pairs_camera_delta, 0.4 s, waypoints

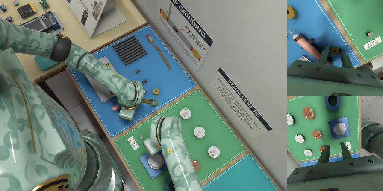R 55 170 874, -2 37 93, -84 50 -22, 34. L -52 68 1018, -4 37 93, -29 88 -36, 37. Base. Camera 990, 3 -37 -93

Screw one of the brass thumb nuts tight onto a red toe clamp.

R: position x=+0 y=+0 z=+0 | L: position x=+0 y=-1 z=+0 grip=-37 | base forward=+0 left=+0 turn_left=+0.0
